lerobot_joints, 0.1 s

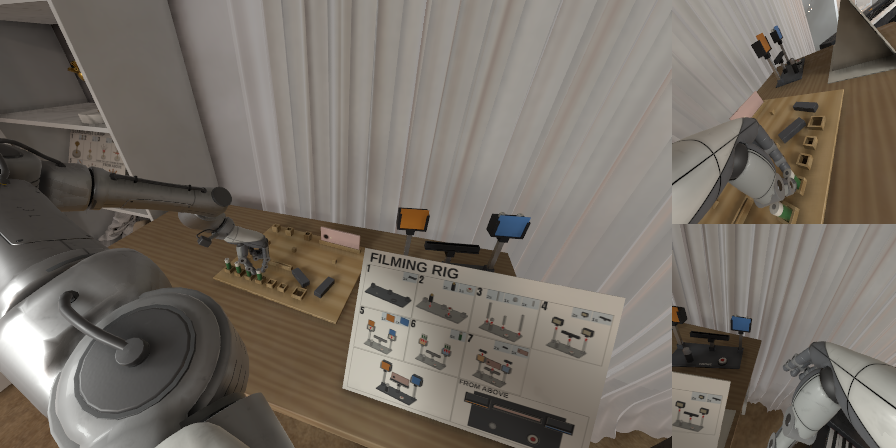R joints 69 57 -33 93 -100 82 -141, 649 -146 320, -10 28 -95, 98 21 -4, 104, tips 9 -10 133, 25 112 135, 7 113 135, -11 113 131. L joints 98 127 -130 108 135 -36 -53, 341 639 57, -4 -11 -99, -93 37 0, 1, tips 16 -38 134, 17 -62 135, 7 -47 72, -11 -44 63. Torso joints 667. Base. Head 46 33. Camera 121 71 586, 58 61 -55, 72 -69 0
{"right_j1.pos": 69.3, "right_j2.pos": 57.3, "right_j3.pos": -33.2, "right_j4.pos": 93.0, "right_j5.pos": -100.5, "right_j6.pos": 82.5, "right_j7.pos": -141.0, "right_grip.pos": 100, "right_thumb_x.pos": 8.8, "right_thumb_y.pos": -10.0, "right_thumb_z.pos": 133.1, "right_index_x.pos": 24.9, "right_index_y.pos": 112.3, "right_index_z.pos": 134.9, "right_middle_x.pos": 6.5, "right_middle_y.pos": 112.7, "right_middle_z.pos": 135.3, "right_ring_x.pos": -11.4, "right_ring_y.pos": 113.1, "right_ring_z.pos": 131.3, "left_j1.pos": 97.7, "left_j2.pos": 126.8, "left_j3.pos": -129.6, "left_j4.pos": 107.6, "left_j5.pos": 134.9, "left_j6.pos": -35.7, "left_j7.pos": -53.5, "left_grip.pos": 1, "left_thumb_x.pos": 16.5, "left_thumb_y.pos": -37.9, "left_thumb_z.pos": 133.9, "left_index_x.pos": 17.1, "left_index_y.pos": -62.3, "left_index_z.pos": 135.3, "left_middle_x.pos": 7.2, "left_middle_y.pos": -47.5, "left_middle_z.pos": 72.0, "left_ring_x.pos": -10.7, "left_ring_y.pos": -44.3, "left_ring_z.pos": 62.7, "t1.pos": 666.8, "forward.pos": 0.0, "left.pos": 0.0, "turn_left.pos": 0.0, "pan.pos": 46.4, "tilt.pos": 32.8}

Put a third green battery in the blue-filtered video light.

{"right_j1.pos": 69.3, "right_j2.pos": 57.3, "right_j3.pos": -33.2, "right_j4.pos": 93.0, "right_j5.pos": -100.4, "right_j6.pos": 82.5, "right_j7.pos": -141.0, "right_grip.pos": 100, "right_thumb_x.pos": 8.8, "right_thumb_y.pos": -9.9, "right_thumb_z.pos": 133.1, "right_index_x.pos": 24.9, "right_index_y.pos": 112.2, "right_index_z.pos": 134.9, "right_middle_x.pos": 6.5, "right_middle_y.pos": 112.7, "right_middle_z.pos": 135.4, "right_ring_x.pos": -11.4, "right_ring_y.pos": 113.1, "right_ring_z.pos": 131.4, "left_j1.pos": 97.5, "left_j2.pos": 127.0, "left_j3.pos": -129.0, "left_j4.pos": 107.8, "left_j5.pos": 134.6, "left_j6.pos": -36.1, "left_j7.pos": -53.1, "left_grip.pos": 1, "left_thumb_x.pos": 17.3, "left_thumb_y.pos": -51.0, "left_thumb_z.pos": 129.3, "left_index_x.pos": 19.0, "left_index_y.pos": -49.3, "left_index_z.pos": 130.4, "left_middle_x.pos": 7.2, "left_middle_y.pos": -47.5, "left_middle_z.pos": 69.0, "left_ring_x.pos": -10.7, "left_ring_y.pos": -45.3, "left_ring_z.pos": 60.7, "t1.pos": 666.9, "forward.pos": 0.0, "left.pos": 0.0, "turn_left.pos": 0.0, "pan.pos": 46.3, "tilt.pos": 32.8}
